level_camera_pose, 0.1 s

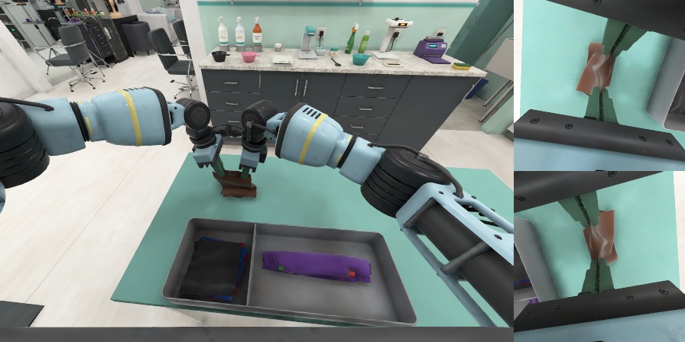R -39 430 405, -22 97 3, 10 -1 100, 3. L -117 431 414, 22 98 -2, -10 0 -100, 3. Base. Head 0 46. Camera 1347, 0 72 70, 100 0 0
R490607351478597503510499600003 L471608354522598498490500400003 B500500500 E500500

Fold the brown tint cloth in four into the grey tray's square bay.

R490605352478597503509499600004 L471606354522598498490500400004
